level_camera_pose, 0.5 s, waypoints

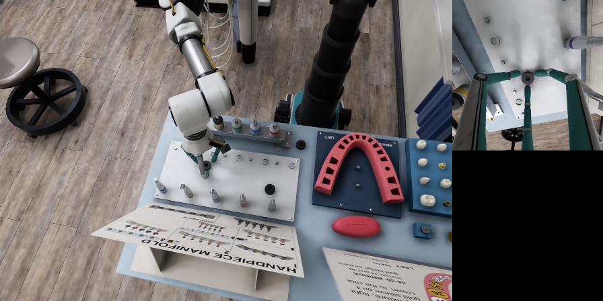R -126 856 387, 0 100 0, -83 0 -56, 38, tips 0 -25 199, 22 12 199, -22 13 199. Base. Camera 868, -7 89 45, 100 8 0
R468714347500600500417500444038t500500500i500500500m500500500 B500500500

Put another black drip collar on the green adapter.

R468714347500600500417500444028t500506501i496497501m504497501
